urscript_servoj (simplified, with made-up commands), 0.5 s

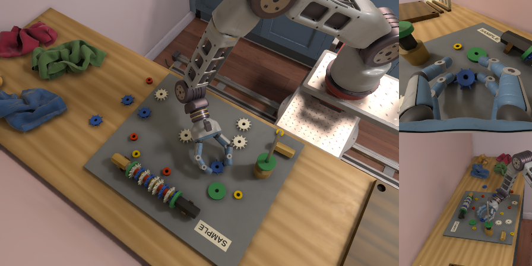R joints 46 54 101 68 71 -65, 793 -216 40, 50 74 -44, 83 -56 1, 48, tips 18 -32 147, 18 32 147, -18 32 147, -18 -31 147. Torso joints 418. Base. Camera 1074 -55 853, -37 -30 -88, -57 82 -4
servoj([0.8032, 0.9396, 1.7710, 1.1895, 1.2417, -1.1365])
rq_move(158)
set_thumb([0.018, -0.032, 0.147])
set_index([0.018, 0.032, 0.147])
set_middle([-0.018, 0.032, 0.147])
set_ring([-0.018, -0.031, 0.147])
set_torso([0.418])
set_base([0.000, 0.000, 0.0000])

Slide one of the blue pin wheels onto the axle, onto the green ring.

servoj([0.8060, 0.9521, 1.7627, 1.1941, 1.2539, -1.1403])
rq_move(180)
set_thumb([0.018, -0.025, 0.147])
set_index([0.018, 0.025, 0.147])
set_middle([-0.018, 0.025, 0.147])
set_ring([-0.018, -0.024, 0.147])
set_base([0.000, 0.000, -0.0001])
